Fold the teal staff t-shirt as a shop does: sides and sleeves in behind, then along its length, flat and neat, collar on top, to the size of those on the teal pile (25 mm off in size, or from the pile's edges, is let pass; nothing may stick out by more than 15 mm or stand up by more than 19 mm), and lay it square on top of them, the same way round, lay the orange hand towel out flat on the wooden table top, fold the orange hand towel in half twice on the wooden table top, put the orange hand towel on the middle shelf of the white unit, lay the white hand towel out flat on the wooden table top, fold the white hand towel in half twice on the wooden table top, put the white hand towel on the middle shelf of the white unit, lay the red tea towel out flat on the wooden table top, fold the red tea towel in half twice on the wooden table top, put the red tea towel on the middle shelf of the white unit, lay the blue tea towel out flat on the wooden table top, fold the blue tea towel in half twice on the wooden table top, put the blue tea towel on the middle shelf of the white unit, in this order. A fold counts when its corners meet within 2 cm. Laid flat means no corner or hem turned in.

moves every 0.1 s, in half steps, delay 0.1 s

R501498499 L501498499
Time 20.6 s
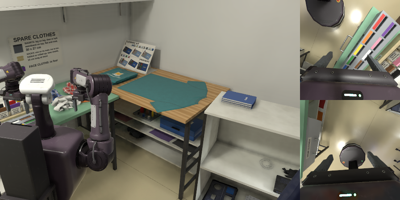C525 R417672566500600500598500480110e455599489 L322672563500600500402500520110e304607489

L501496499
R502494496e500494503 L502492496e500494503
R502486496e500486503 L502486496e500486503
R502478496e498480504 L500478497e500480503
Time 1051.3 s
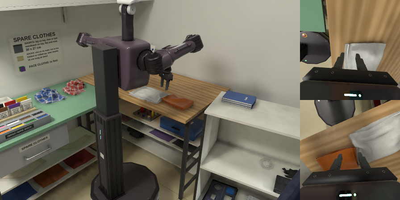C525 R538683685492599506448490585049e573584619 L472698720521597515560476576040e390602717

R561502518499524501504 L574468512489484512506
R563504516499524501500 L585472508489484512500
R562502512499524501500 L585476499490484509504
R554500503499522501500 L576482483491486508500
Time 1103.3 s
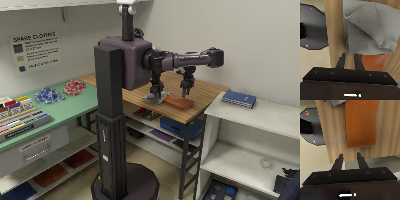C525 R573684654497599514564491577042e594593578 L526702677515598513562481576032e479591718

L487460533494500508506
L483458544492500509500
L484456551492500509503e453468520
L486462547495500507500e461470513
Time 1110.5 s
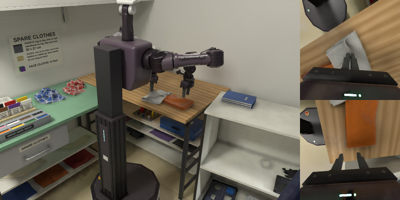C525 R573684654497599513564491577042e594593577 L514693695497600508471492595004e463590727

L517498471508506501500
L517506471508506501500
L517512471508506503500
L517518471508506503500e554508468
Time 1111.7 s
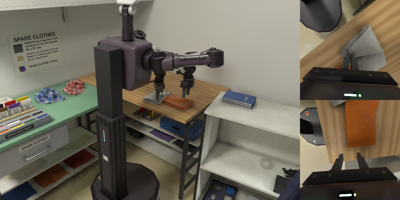C525 R573684654497599513564491577042e594593577 L524703681495597522481477596004e487597712

L500510494
L497506497
R497498500 L497502500501500499500
hold
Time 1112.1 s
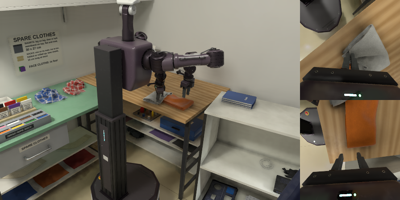C525 R573684654497599513564491577042e594593577 L524705680495597523483476596004e488598711

L497498500
hold
L499498499
L500500497500502500500
L502502493
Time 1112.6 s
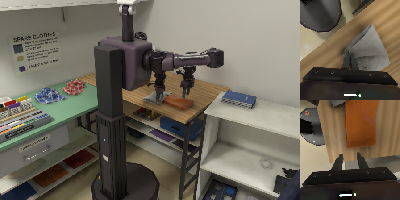C525 R573684654497599513564491577042e594593577 L525705680495597524484476596004e488598710

L503502492499502501500
L503502492499504501500
L503502492
L502502493
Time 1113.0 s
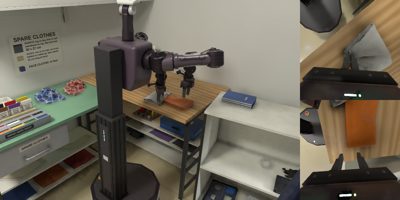C525 R573684654497599513564491577042e594593577 L526706678495597523486476596004e490599709

L500502494500502500514
hold
hold
hold
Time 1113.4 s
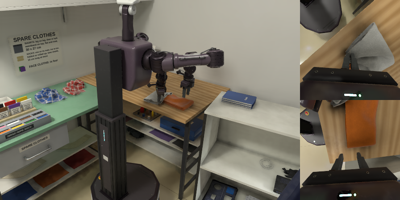C525 R573684654497599513564491577042e594593577 L526707678495597523487476596009e490599708

hold
hold
hold
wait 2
L500494497
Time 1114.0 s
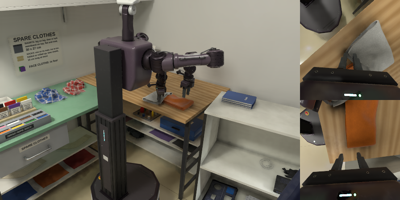C525 R573684654497599513564491577042e594593577 L526707678495597523487476596018e490599708

L500490494500500500503
L499486493
L498482491501500499505
L499480493
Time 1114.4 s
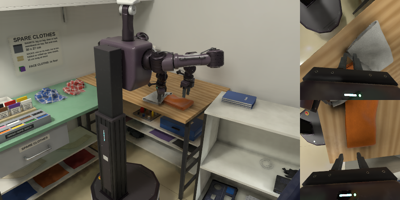C525 R573684654497599513564491577042e594593577 L527704676495597524486476596023e491598708

L497480497497504500506
L494480500494514500500
L494480502492522499506
L494480508490524501500e476476521
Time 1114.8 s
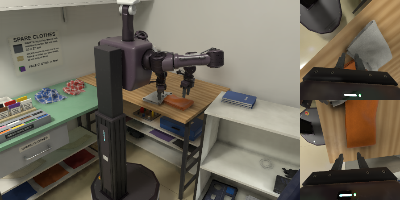C525 R573684654497599513564491577042e594593577 L526699676498598519498480598035e488595711

L491480511490524501506
L489478515490526498500
L488478516490526498506
L486476520490526501500
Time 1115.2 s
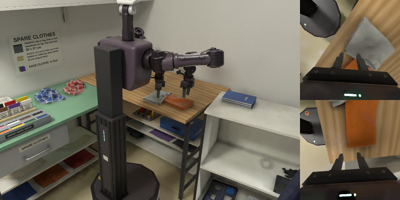C525 R573684654497599513564491577042e594593577 L524694680501599512517488598047e480590717

L485478522490524501503
L486482520492520499500
L489486518494514500500
hold
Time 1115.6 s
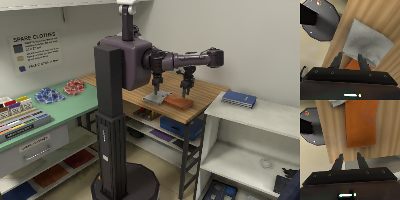C525 R573684654497599513564491577042e594593577 L522691684502600507530493595050e472587722

L496498501500502500500
hold
hold
L496508496500506500500
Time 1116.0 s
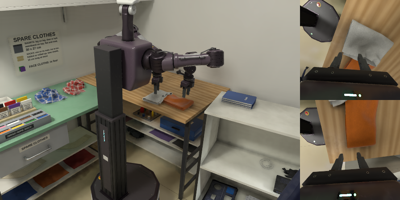C525 R573684654497599514564491577042e594593577 L522691684502600507531493595050e471586722

L494518490497514500496
L491530484496520501500
L491536481497526503493e516514494
L491536481497530503500
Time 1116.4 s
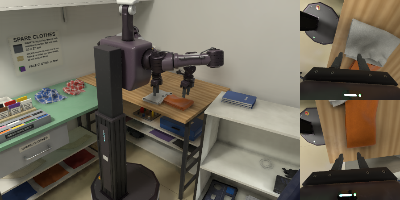C525 R573684654498599513564491577042e594593577 L521698680502600504547496588043e474589721

L494532484496528501500
L494530490496528501500
L495528494496526501500
L496524498499514501500
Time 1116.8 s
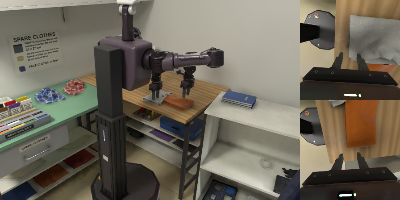C525 R573684654497599513564491577042e594593577 L520705678501600500564499577043e476593720

L496522498500504500497
L497520500
L497516500
L499512499
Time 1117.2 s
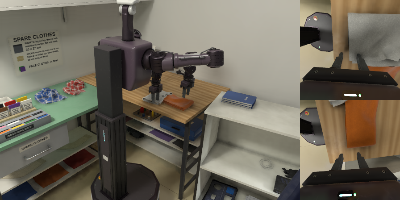C525 R573684654497599513564491577042e594593577 L520709678501600501564499577043e477596720

L499506499
L500502503500500500493
L501500504500500500487
L502500506
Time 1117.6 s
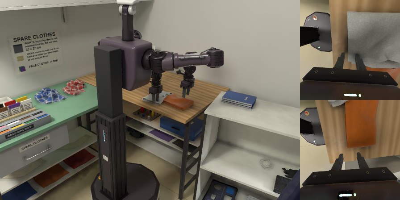C525 R573684654497599513564491577042e594593577 L521710679501600501564499577027e477596720

L502500506500500500495
L501498504
L500498503500500500494
L501498504
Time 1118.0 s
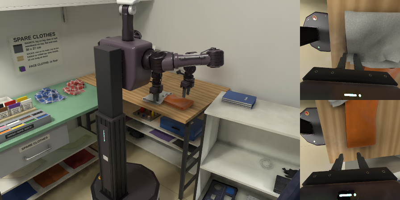C525 R573684654497599513564491577042e594593577 L521710680500600501564499577016e477596720

L501500504501500499497
L501500504
L501500504500500500494e504494496
L501498504500500500494
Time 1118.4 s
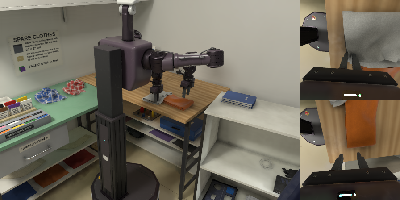C525 R573684654497599513564491577042e594593577 L522710681501600501564499577004e477596720

L501498504501500499495
hold
hold
hold
L497496500
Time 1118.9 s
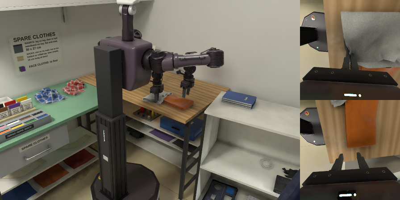C525 R573684654497599514564491577042e594593577 L523710681501600502564498577003e478595719

L499492501
L501488501
L503488500
L506492500
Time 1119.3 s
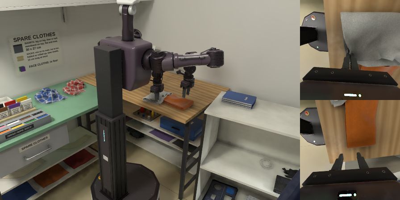C525 R573684654497599513564491577042e594593577 L523708682501600502564498577003e477594720

L508496501
L510498499
L510500499
L507502499
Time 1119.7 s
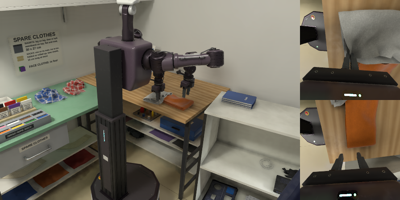C525 R573684654497599513564491577042e594593577 L526708682501600502564498577003e479594719

L501502499499500499515
L497502500499500499513
hold
hold
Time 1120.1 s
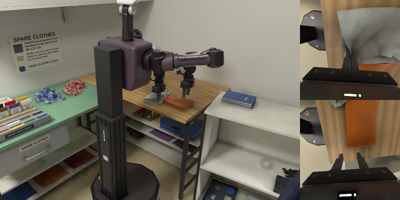C525 R573684654497599513564491577042e594593577 L526708682501600501564498577016e479595719

hold
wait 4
L497496497
L495494494500500500503
L492490494
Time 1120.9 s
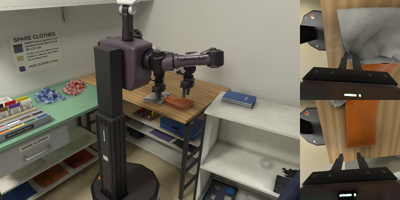C525 R573684654497599513564491577042e594593577 L526708681501600501564498577016e479595719

L492486494500500500508
L492482494
L492480494500500500506
L492476497
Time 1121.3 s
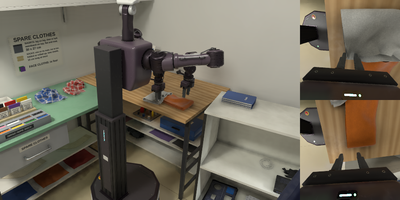C525 R573684654497599513564491577042e594593577 L525704680501600501564498577030e478593719

L489472499500500500514
L485470508503500497500
L481472512506500495515
L472472520507500493500e474472510
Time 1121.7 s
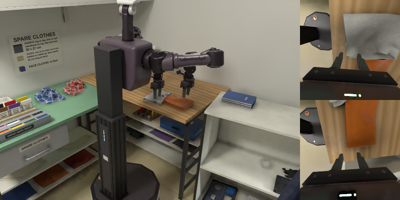C525 R573684654497599513564491577042e594593577 L522698681503600503564495577057e474589721

L467474526506500495508
L469480525504500496500
L475486520504500496500
L484490512
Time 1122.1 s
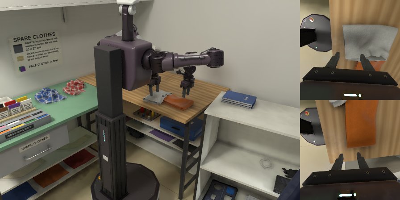C525 R573684654497599513564491577042e594593577 L517694686507600507564490576065e467584724

hold
hold
hold
R499498501499494499500 L498496504501506501500
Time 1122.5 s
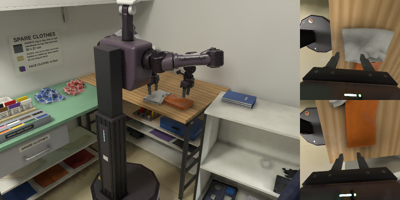C525 R573684654497599513564491577042e594593577 L516693687507599508564489576065e466583724

R500498503499486499500 L495494510501514501500
R501498504500478497500 L493490517500522503500
R501500504500470497503 L493488519500528503500
R502500506500468497500 L493488519501532501500
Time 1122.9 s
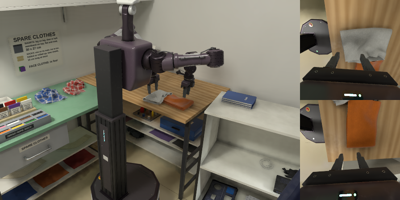C525 R573684655497599513553491584042e594593579 L515692689506600507573490567065e463581725

R502500506500470497504 L493488519501532501500
R502500506499470496500 L495490521500530503500e489484499
R502500506499468496500 L495492521500530503497e490482498
R504500507500468497500 L495492521501532501500
